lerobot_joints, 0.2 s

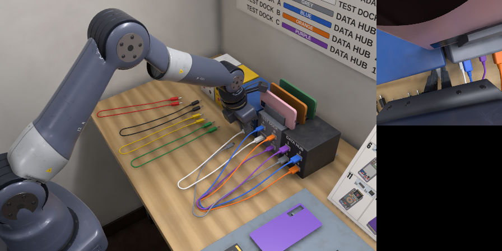R joints 14 58 65 -2 41 6, 662 -154 37, 27 -9 -96, -33 -95 0, 11. Torso joints 488. Camera -18 -600 771, 53 54 -66, 65 -75 -9
{"j1.pos": 14.0, "j2.pos": 58.3, "j3.pos": 64.9, "j4.pos": -1.8, "j5.pos": 40.5, "j6.pos": 6.3, "grip.pos": 10, "t1.pos": 488.2}

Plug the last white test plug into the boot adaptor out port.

{"j1.pos": 14.1, "j2.pos": 59.3, "j3.pos": 63.0, "j4.pos": -1.9, "j5.pos": 40.5, "j6.pos": 6.4, "grip.pos": 0, "t1.pos": 488.2}
